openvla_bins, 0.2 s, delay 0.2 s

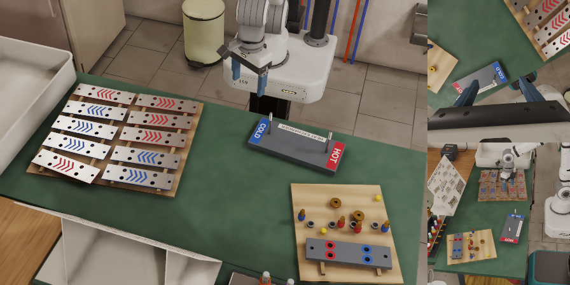R 93 -158 1378, 1 68 73, -68 -53 50, 81. Base. Camera 1156, 0 -68 -74

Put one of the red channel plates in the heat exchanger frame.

85 138 162 128 155 157 145 128 128 128
